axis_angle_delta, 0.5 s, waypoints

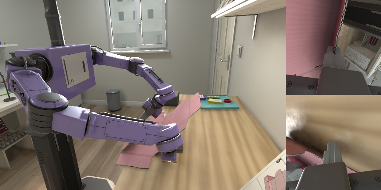R 605 -185 856, -2 64 -77, 8 -77 -64, 0. L 429 52 867, -65 -1 -76, -76 0 65, 3. Base. Camera 658 -762 1305, -24 91 -33, 97 24 -5

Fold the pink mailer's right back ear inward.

right position: -1.4 1.1 -0.9; rotation: 0.17 0.44 -0.88 3.4
left position: -0.1 0.0 0.0; rotation: 0.31 -0.95 0.00 0.9; gripper: 0.0
base: 0.0 0.0 0.0
